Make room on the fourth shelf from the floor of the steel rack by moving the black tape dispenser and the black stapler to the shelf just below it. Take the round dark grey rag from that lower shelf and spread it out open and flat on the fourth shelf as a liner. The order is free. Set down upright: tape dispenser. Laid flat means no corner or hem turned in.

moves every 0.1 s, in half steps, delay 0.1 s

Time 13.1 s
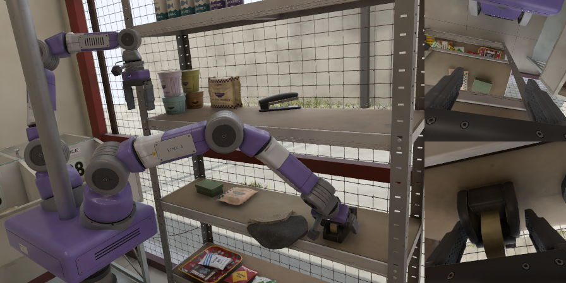C515 R586641490541574553422500562088e505548462 L436542545500600500421500562094e361489540

R449436437508508507500
R450428448513514513490
R455440469518518516500
R460458487521520519500
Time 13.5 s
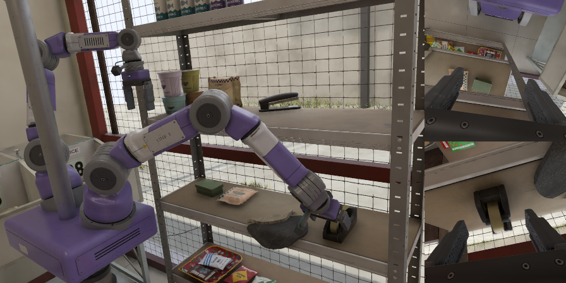C515 R575628478541573554425493566088e498532453 L436542545500600500421500562094e361489540

R466474502523522520500
R470482507523524520500
R473486512523524520500
R472488514523524520500
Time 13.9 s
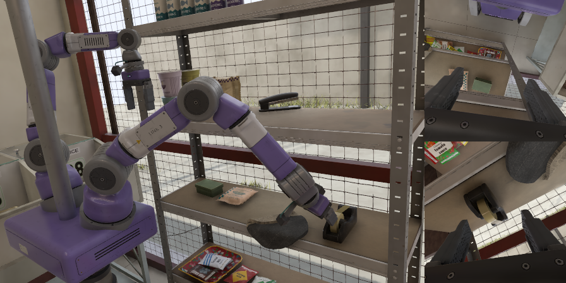C515 R567621477541569559440471575078e493525451 L436542545500600500421500562094e361489540

R474492517521522519500
R473494519521522519500
R475494519524522518500
R475494519524524518500
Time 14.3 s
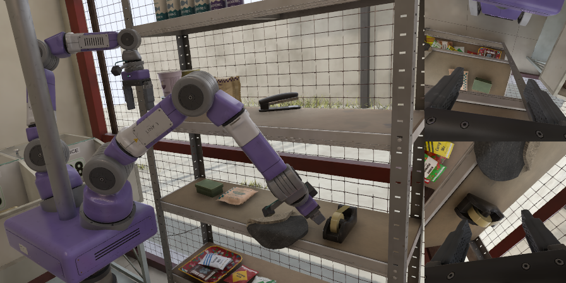C515 R561619480541566563459451577078e491521450 L436542545500600500421500562094e361489540

R475496519523524520500
R474496521523522520500e494492504
R474500523523522520500
R474502523521524519500
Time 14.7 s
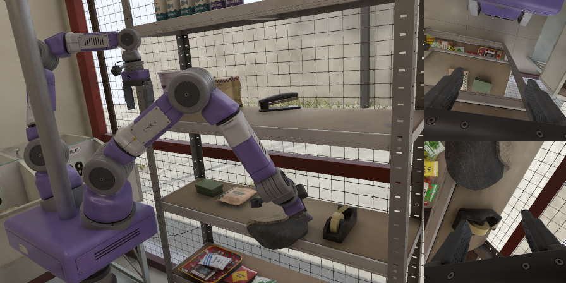C515 R556618485544560567481434572078e489519450 L436542545500600500421500562094e361489540

R471504524522524517500
R470506528524522518500
R469512532523522520500
R467520538521522519500
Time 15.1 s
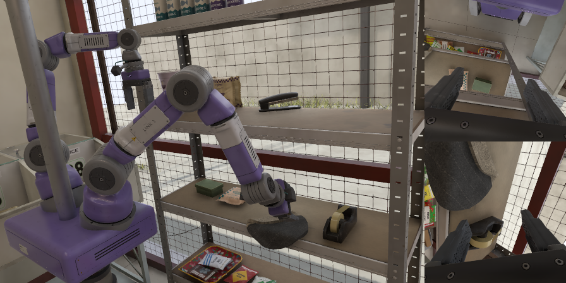C515 R550618490548555568503421561078e489519450 L435542545500600500421500562094e361489540

R464532547522522517500
R463540551520522517500
R467534544517518514500
R478524531511512510500
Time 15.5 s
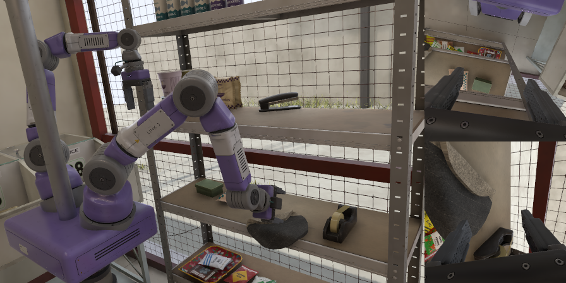C515 R542625500552551568524415546078e492523452 L436542545500600500421500562094e361489540

R489514515
hold
R500500500502500501500
R500500500
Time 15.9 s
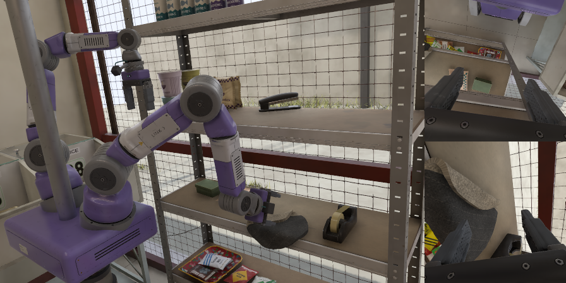C515 R539628504553550568530414540078e494526453 L436542545500600500421500562094e361489540

R500500500500500500500
hold
R501502503
R513508517
R525518533
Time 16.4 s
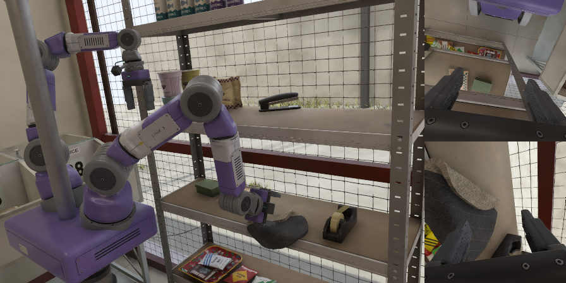C515 R539628504553550568531413539078e494526453 L436542545500600500421500562094e361489540

R528526538
R524528531
R515524519
R509518511
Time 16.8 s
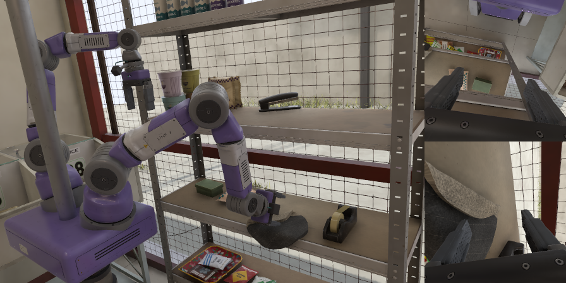C515 R544633511553550568531413539078e498531458 L436542545500600500421500562094e361489540

R514508515
R518504523
R512496516
R497488497
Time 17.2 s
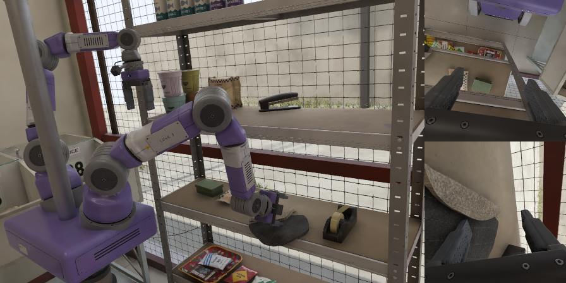C515 R547635515553550568530413539078e500534460 L435542545500600500421500562094e361489540

R478482472503500499500
R460482449505500497500
R447492430508500494500e489496448
R438502419509500490500
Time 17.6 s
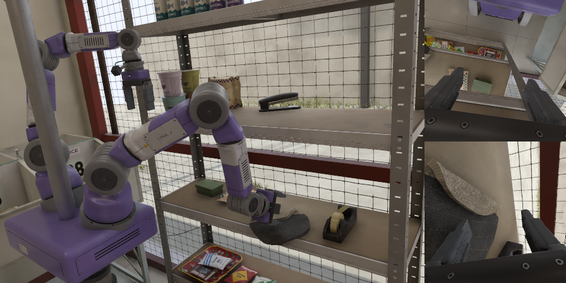C515 R543632510554549569530413538078e498531457 L436542545500600500421500562094e361489540

R435512416514500490500
R439522423516498488506
R458548447522498484500
R479566472525500481500
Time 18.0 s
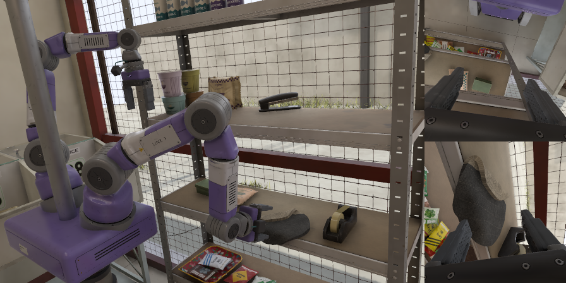C515 R530634492557538573523407530078e498537444 L435542545500600500421500562094e361489540

R491564489522500484500
R497546497514500488500
R498524499507500492500
hold
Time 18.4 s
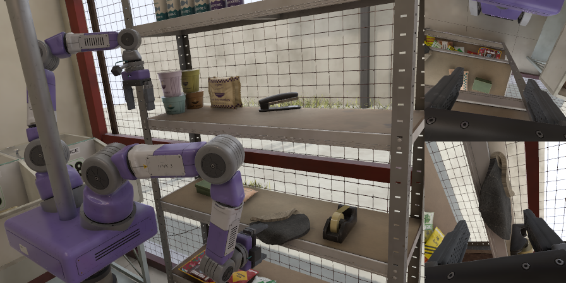C515 R527646488560519578512402515084e501561437 L436542545500600500421500562094e361489540

hold
hold
hold
hold
R513504517
